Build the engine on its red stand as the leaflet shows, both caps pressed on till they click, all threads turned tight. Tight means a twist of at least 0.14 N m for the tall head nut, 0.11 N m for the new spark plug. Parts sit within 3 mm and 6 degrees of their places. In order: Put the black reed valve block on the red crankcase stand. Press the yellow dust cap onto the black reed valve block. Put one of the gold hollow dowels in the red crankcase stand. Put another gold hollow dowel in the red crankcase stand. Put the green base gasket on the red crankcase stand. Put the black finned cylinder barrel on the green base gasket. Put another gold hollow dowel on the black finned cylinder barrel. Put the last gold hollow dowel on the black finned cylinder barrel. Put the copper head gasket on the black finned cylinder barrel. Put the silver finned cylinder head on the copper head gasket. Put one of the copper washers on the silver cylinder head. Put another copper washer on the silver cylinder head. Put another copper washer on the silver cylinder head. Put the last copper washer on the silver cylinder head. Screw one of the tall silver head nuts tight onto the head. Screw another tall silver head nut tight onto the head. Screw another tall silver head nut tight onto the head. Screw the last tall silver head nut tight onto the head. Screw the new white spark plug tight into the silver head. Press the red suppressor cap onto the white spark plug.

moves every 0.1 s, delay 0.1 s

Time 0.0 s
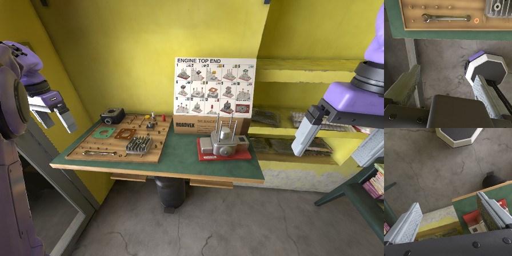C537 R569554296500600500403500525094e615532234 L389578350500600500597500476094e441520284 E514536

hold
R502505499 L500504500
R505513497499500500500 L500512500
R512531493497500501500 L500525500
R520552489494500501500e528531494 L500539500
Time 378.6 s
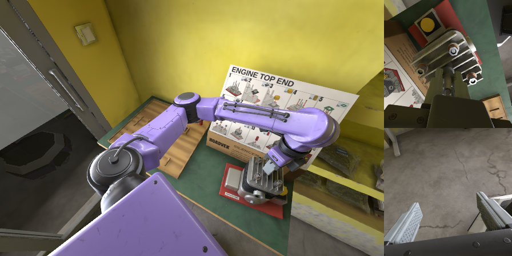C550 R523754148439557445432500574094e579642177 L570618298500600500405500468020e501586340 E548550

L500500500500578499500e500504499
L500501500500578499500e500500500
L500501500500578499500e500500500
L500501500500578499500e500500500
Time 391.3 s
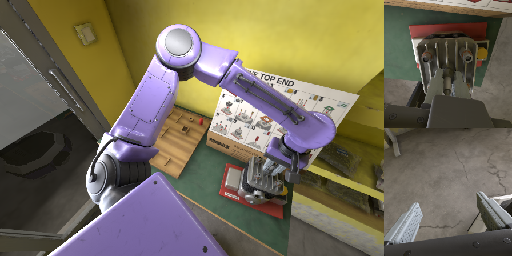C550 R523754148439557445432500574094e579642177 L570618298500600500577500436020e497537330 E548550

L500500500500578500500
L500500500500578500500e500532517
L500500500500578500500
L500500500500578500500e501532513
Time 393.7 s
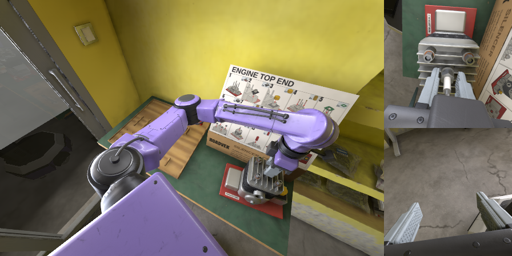C550 R523754148439557445432500574094e579642177 L571619299500600500547500588031e501587340 E548550

L500500499500498500500
L500500500500488500500e500500500
L500500500500474500500
L500500500500455500500
L500500500500438500500e494478506
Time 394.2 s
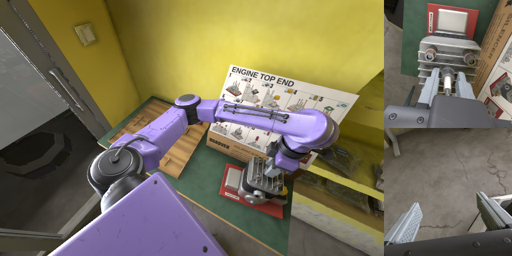C550 R523754148439557445432500574094e579642177 L571619298500600500538500593031e501587340 E548550

L500500500500428500500
L500500500500423500500e495473504
L500500500500422500500
L500500500500422500500e495472502
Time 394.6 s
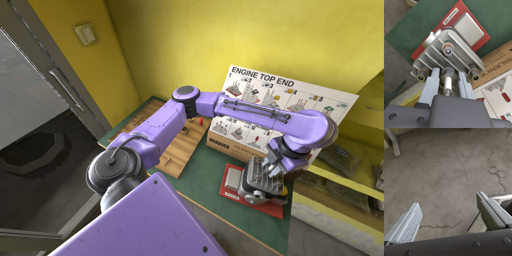C550 R523755148439557445432500574094e579642177 L571619298500600500467500594031e500579341 E548550

L500499500500422500500
L499499500500422500500e497473499
L500499500500421500500
L500500500500421500500e497473497
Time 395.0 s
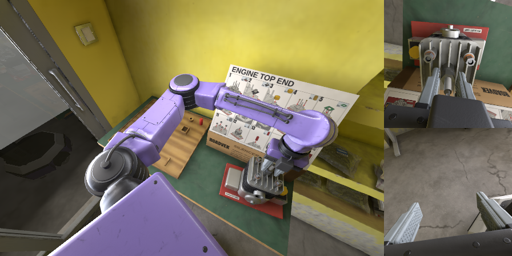C550 R523754148439557445432500574094e579642177 L571619298500600500407500536031e499569342 E548550

L500500501500421500500
L500500501500422500500e497472495
L500499500500422500500
L500499500500422500500e498472492
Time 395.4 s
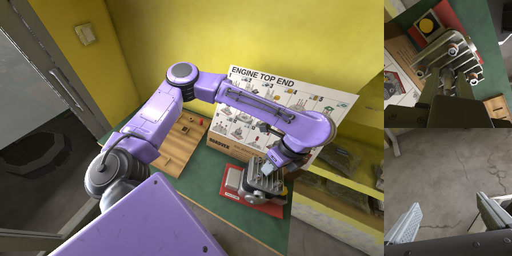C550 R523755148439557445432500574094e579642177 L571619298500600500413500451031e498560340 E548550

L500499500500421500500
L500500500500421500500e498472489
L500499500500421500500
L500500500500422500500e499472486
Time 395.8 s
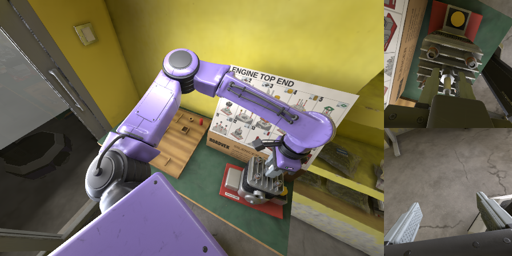C550 R523755148439557445432500574094e579642177 L571619298500600500481500402031e498550337 E548550

L500499500500422500500
L500500500500422500500e499472483
L500499501500421500500
L500500500500423499500e500472479
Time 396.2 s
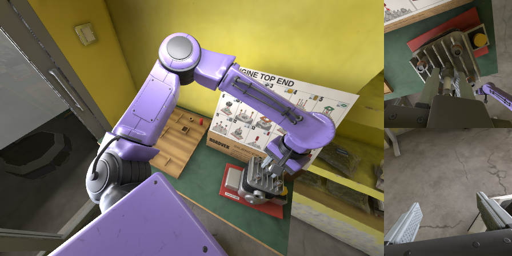C550 R523754148439557445432500574094e579642177 L571619298500600500563501422031e498540332 E548550

L500499500500433499500
L499500500500448499500
L499499501500467500500
hold
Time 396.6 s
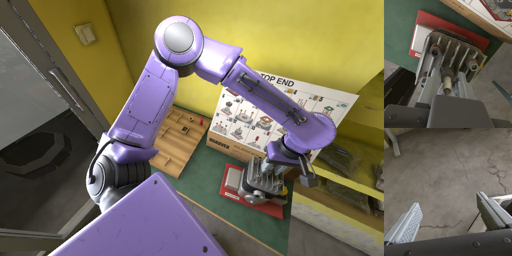C550 R523755148439557445432500574094e579642177 L571619298500600500599500489031e498532325 E548550

hold
L500500500
hold
hold
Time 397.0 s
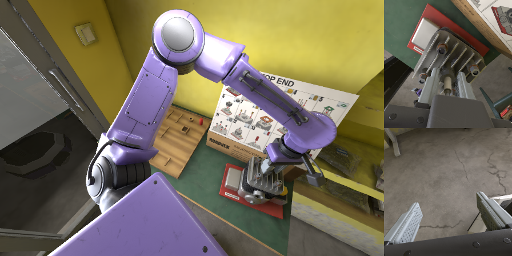C550 R523754148439557445432500574094e579642177 L570619299500600500600500503031e498530323 E548550

L500500500500500500470
hold
L500500500
hold
L500500500500507500500e499505506
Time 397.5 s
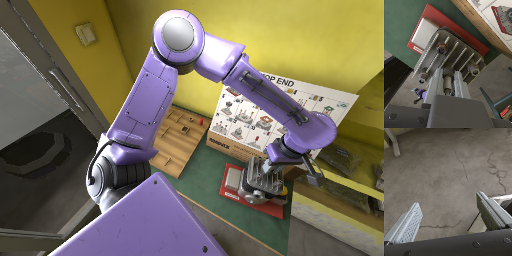C550 R523755148439557445432500574094e579642177 L571619299500600500600500503020e498530323 E548550

L500500500500518500500
L500500500500536500500
L500500500500554500500e498522520
L500500500500568500500
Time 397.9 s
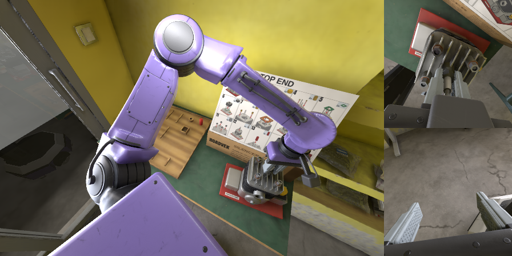C550 R523755148439557445432500574094e579642177 L571619298500600500598500480020e498532325 E548550

L500500500500574500500e498532524
L500500500500577500500
L500500500500578500500e500533520
L500500500500578500500
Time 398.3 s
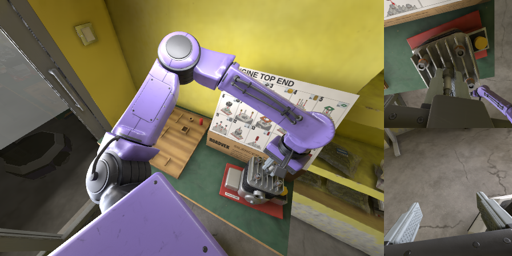C550 R523754148439557445432500574094e579642177 L570619298500600500553500415020e497541332 E548550

L500500500500578500500e501532516
L500500500500578500500
L500500500500579500500e501532512
L500500500500579500500
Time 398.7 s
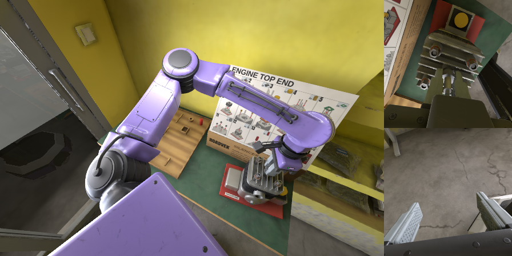C550 R523755148439557445432500574094e578642177 L570619298500600500469500405020e497551338 E548550

L500500500500579500500e501531509
L500500500500578500500
L500500500500578500500e503532506
L500500500500578500500
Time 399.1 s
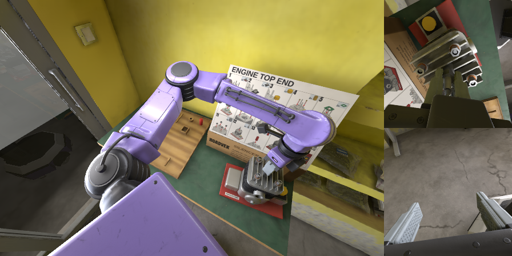C550 R523755148439557445432500574094e579642177 L570619298500600500407500463020e498560341 E548550

L500500500500579500500e502531504
L500500500500579500500
L500500500500579500500e503530501
L500500500500578500500
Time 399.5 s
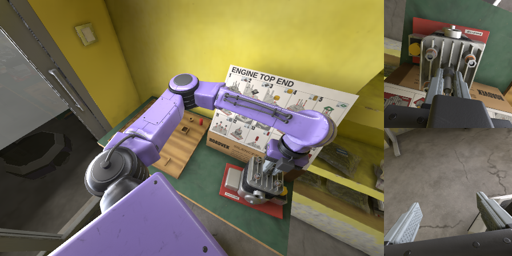C550 R523755148439557445432500574094e578642177 L570619299500600500412500547020e499570342 E548550

L500500500500578500500e504533498
L500500500500578500500
L500500500500579499500
L500500500500572499500e504528495
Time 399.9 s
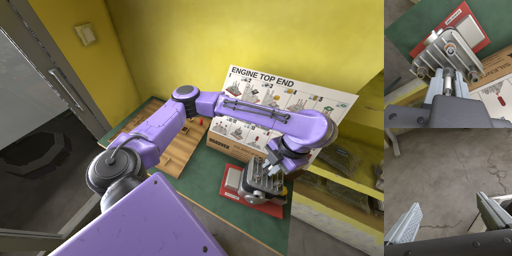C550 R523755148439557445432500574094e578642177 L570619299500600500479500598020e500579341 E548550

L500500500500561500500
L500500500500543500500
hold
L500500500500511499511
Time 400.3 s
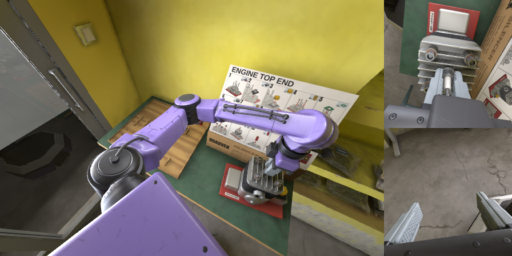C550 R523755148439557445432500574094e579642177 L571619299500600500542500591020e501587340 E548550

hold
L500500500500501500500
hold
L499500500500493500500
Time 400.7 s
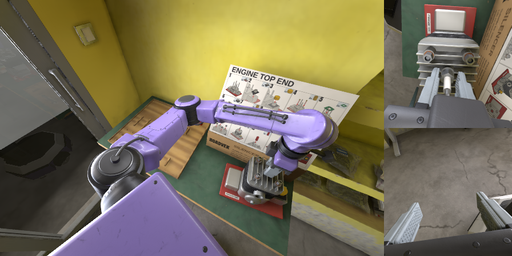C550 R523755148439557445432500574094e579642177 L571619299500600500548500588031e501588340 E548550

L499500500500482500500
L500500500500466500500e499490502
L500500500500448500500
L500500500500435500500e497478504
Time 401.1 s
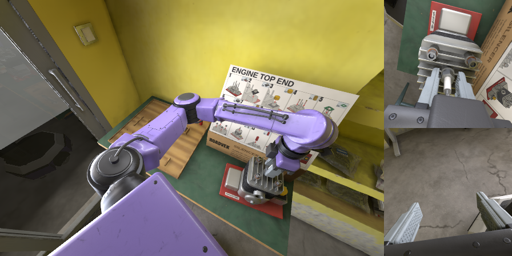C550 R523755148439557445432500574094e579642177 L571619298500600500527500596031e501586340 E548550

L500500500500428500500
L500500500500426500500e495473504
L500499500500425500500
L500499500500425500500e495473502
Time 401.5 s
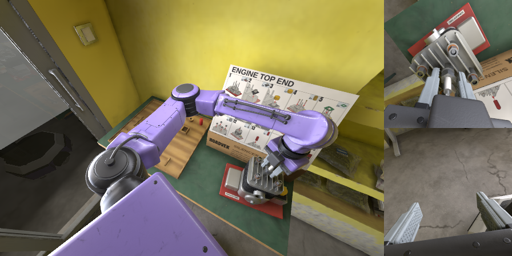C550 R523755148439557445432500574094e579642177 L571619298500600500451500587031e500578342 E548550

L500499500500425500500
L500500500500425499500e495474500
L500500500500425500500
L500500500500425500500e497474497
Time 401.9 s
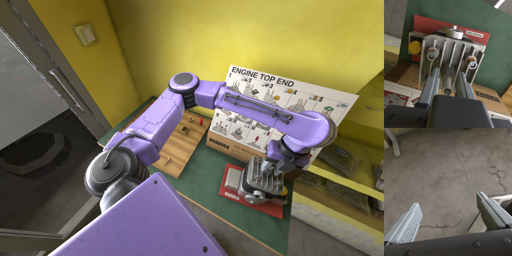C550 R523755148439557445432500574094e578642177 L571619298500600500402500522031e499569342 E548550

L500499500499424500500
L500499500500424500500e497473495
L500499500500424500500
L500500500500425500500e498474493
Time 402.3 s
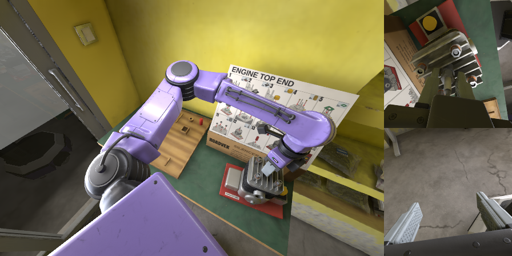C550 R523754148439557445432500574094e579642177 L571619298500600500419500442031e498560340 E548550

L500500500500425500500
L500500500500425500500e499474490
L500499500500425500500
L500499501500431500500e498475489
